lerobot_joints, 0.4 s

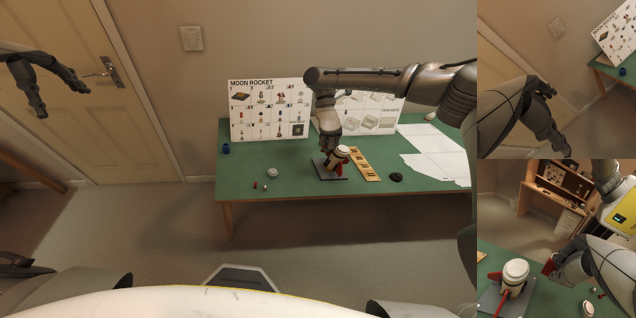R joints 90 50 -93 81 126 -110 -130, 592 -291 161, -8 -18 -98, -100 -1 8, 0, tips 17 43 135, 26 60 135, 7 58 136, -11 46 61. L joints 8 85 31 128 87 -95 38, 470 482 382, 0 0 -100, -100 0 0, 104, tips 9 10 133, 25 -112 135, 7 -113 135, -11 -113 131. Torso joints 637. Base. Camera 132 9 592, 65 6 -76, 9 -100 0
{"right_j1.pos": 90.1, "right_j2.pos": 49.9, "right_j3.pos": -92.5, "right_j4.pos": 81.5, "right_j5.pos": 125.9, "right_j6.pos": -110.3, "right_j7.pos": -129.8, "right_grip.pos": 0, "right_thumb_x.pos": 17.2, "right_thumb_y.pos": 42.9, "right_thumb_z.pos": 134.5, "right_index_x.pos": 25.5, "right_index_y.pos": 59.7, "right_index_z.pos": 135.4, "right_middle_x.pos": 7.1, "right_middle_y.pos": 58.3, "right_middle_z.pos": 135.6, "right_ring_x.pos": -10.8, "right_ring_y.pos": 46.2, "right_ring_z.pos": 60.6, "left_j1.pos": 8.5, "left_j2.pos": 85.1, "left_j3.pos": 31.2, "left_j4.pos": 128.1, "left_j5.pos": 86.8, "left_j6.pos": -95.2, "left_j7.pos": 37.6, "left_grip.pos": 100, "left_thumb_x.pos": 8.8, "left_thumb_y.pos": 9.9, "left_thumb_z.pos": 133.1, "left_index_x.pos": 24.9, "left_index_y.pos": -112.5, "left_index_z.pos": 134.8, "left_middle_x.pos": 6.5, "left_middle_y.pos": -112.6, "left_middle_z.pos": 135.3, "left_ring_x.pos": -11.4, "left_ring_y.pos": -113.2, "left_ring_z.pos": 131.3, "t1.pos": 636.6, "forward.pos": 0.0, "left.pos": 0.0, "turn_left.pos": 0.0}

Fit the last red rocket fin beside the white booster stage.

{"right_j1.pos": 91.3, "right_j2.pos": 47.1, "right_j3.pos": -101.4, "right_j4.pos": 79.8, "right_j5.pos": 123.4, "right_j6.pos": -104.9, "right_j7.pos": -139.4, "right_grip.pos": 0, "right_thumb_x.pos": 18.8, "right_thumb_y.pos": 60.4, "right_thumb_z.pos": 128.3, "right_index_x.pos": 23.8, "right_index_y.pos": 51.6, "right_index_z.pos": 132.5, "right_middle_x.pos": 6.6, "right_middle_y.pos": 50.4, "right_middle_z.pos": 132.2, "right_ring_x.pos": -10.7, "right_ring_y.pos": 45.7, "right_ring_z.pos": 60.5, "left_j1.pos": 8.5, "left_j2.pos": 85.1, "left_j3.pos": 31.2, "left_j4.pos": 128.2, "left_j5.pos": 86.8, "left_j6.pos": -95.1, "left_j7.pos": 37.7, "left_grip.pos": 100, "left_thumb_x.pos": 8.8, "left_thumb_y.pos": 9.9, "left_thumb_z.pos": 133.1, "left_index_x.pos": 24.9, "left_index_y.pos": -112.5, "left_index_z.pos": 134.8, "left_middle_x.pos": 6.5, "left_middle_y.pos": -112.6, "left_middle_z.pos": 135.3, "left_ring_x.pos": -11.4, "left_ring_y.pos": -113.2, "left_ring_z.pos": 131.3, "t1.pos": 637.2, "forward.pos": 0.0, "left.pos": 0.0, "turn_left.pos": 0.0}
